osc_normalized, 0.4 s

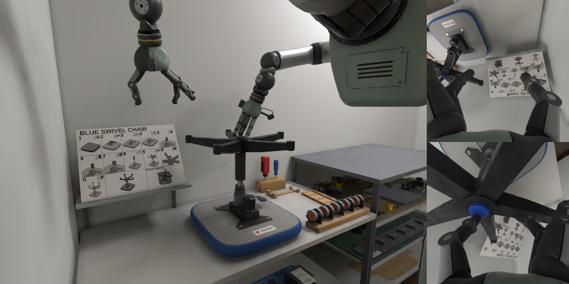R 542 -77 437, 36 21 -91, -58 81 -5, 62, tips 0 -41 145, 23 101 130, 0 38 146, -23 96 135. L 536 324 580, 28 -23 -93, 60 80 -2, 86, tips 0 52 145, 23 -103 129, 0 -51 147, -23 -103 129. Base. Camera -57 690 568, 69 -70 -17, -71 -70 -2

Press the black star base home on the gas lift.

[-0.087, -0.114, 0.207, 0.072, 0.047, -0.037, 0.11, 0.000, -0.011, 0.000, 0.000, 0.000, 0.000, 0.000, 0.000, 0.000, 0.000, 0.000, 0.000, 0.004, 0.003, -0.002, 0.000, 0.000, 0.000, -0.35, 0.000, 0.000, 0.000, 0.000, 0.000, 0.000, 0.000, 0.000, 0.000, 0.000, 0.000, 0.000, 0.000, 0.000, 0.000]
